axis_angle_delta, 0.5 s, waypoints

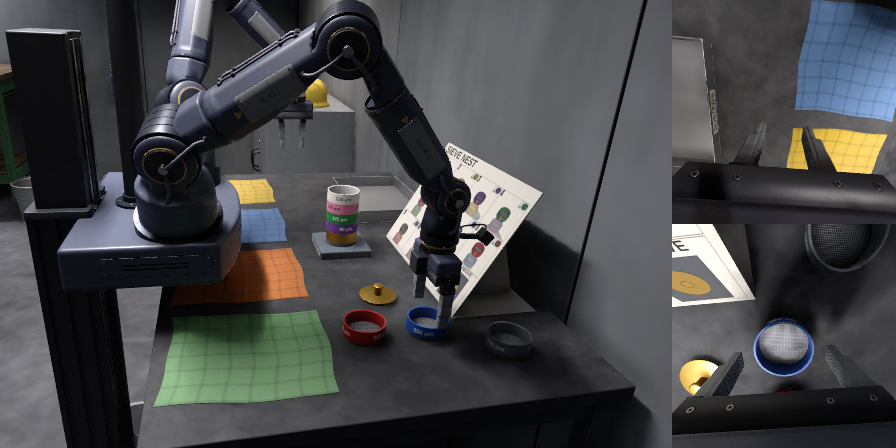R 516 -293 57, 0 0 -100, 1 -100 0, 101. L 346 381 212, 0 -1 -100, -100 -1 0, 44. Base. Camera 133 -1077 552, 22 90 -37, 97 -22 5

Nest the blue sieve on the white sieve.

right position: 0.1 0.0 -3.4
left position: 0.0 0.0 0.0
base: 0.0 0.0 0.0
